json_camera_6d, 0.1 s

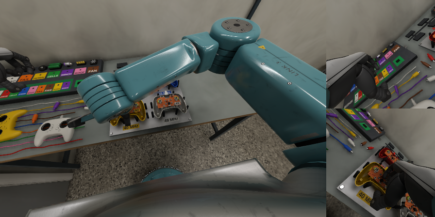R -128 21 406, 2 60 80, -19 -78 60, 27, tips 16 17 107, 17 74 105, 6 44 74. L -429 -88 350, 0 51 86, 19 85 -50, 28, tips 16 -17 107, 16 -77 108, 6 -43 74. Base. Camera 400, 0 -51 -86
{"right": {"position": [-0.128, 0.021, 0.406], "rotation": [-0.982, 0.163, -0.099, -0.190, -0.780, 0.597], "gripper": 0.027, "thumb": [0.016, 0.017, 0.107], "index": [0.017, 0.074, 0.105], "middle": [0.006, 0.044, 0.074]}, "left": {"position": [-0.429, -0.088, 0.350], "rotation": [0.981, -0.166, 0.101, 0.194, 0.847, -0.496], "gripper": 0.028, "thumb": [0.016, -0.017, 0.107], "index": [0.016, -0.077, 0.108], "middle": [0.006, -0.043, 0.074]}, "base": [0.000, 0.000, 0.000]}

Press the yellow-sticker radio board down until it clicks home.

{"right": {"position": [-0.127, 0.028, 0.415], "rotation": [-0.981, 0.169, -0.096, -0.192, -0.770, 0.609], "gripper": 0.028, "thumb": [0.016, 0.016, 0.106], "index": [0.016, 0.078, 0.108], "middle": [0.006, 0.044, 0.074]}, "left": {"position": [-0.430, -0.088, 0.352], "rotation": [0.981, -0.166, 0.101, 0.194, 0.846, -0.497], "gripper": 0.028, "thumb": [0.016, -0.017, 0.106], "index": [0.016, -0.077, 0.108], "middle": [0.006, -0.043, 0.074]}, "base": [0.000, 0.000, 0.000]}
